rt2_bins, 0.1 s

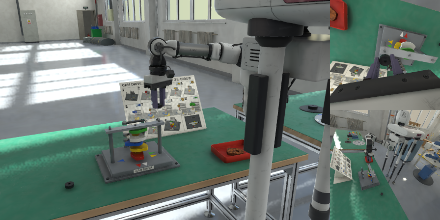R 664 89 1063, 0 1 -100, -26 97 1, 30. Base. Camera -263 643 1383, 81 -51 -30, -54 -84 -2

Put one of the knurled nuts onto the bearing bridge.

0 128 128 119 128 128 134 221 128 128 128
